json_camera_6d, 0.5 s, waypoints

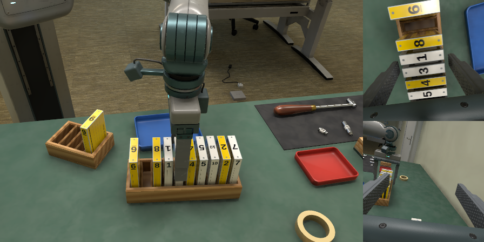R -412 -28 366, 99 16 -1, -10 52 -85, 128. L -6 72 623, -5 77 63, -9 -63 77, 94. Camera 1327, 5 -77 -63
{"right": {"position": [-0.412, -0.028, 0.366], "rotation": [0.129, -0.838, -0.531, -0.095, 0.522, -0.847], "gripper": 0.128}, "left": {"position": [-0.006, 0.072, 0.623], "rotation": [-0.995, 0.016, -0.098, -0.086, -0.635, 0.768], "gripper": 0.094}}

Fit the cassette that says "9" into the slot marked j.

{"right": {"position": [-0.412, -0.028, 0.366], "rotation": [0.128, -0.839, -0.530, -0.095, 0.521, -0.848], "gripper": 0.128}, "left": {"position": [-0.076, 0.000, 0.605], "rotation": [-0.997, -0.079, 0.021, 0.066, -0.628, 0.776], "gripper": 0.094}}
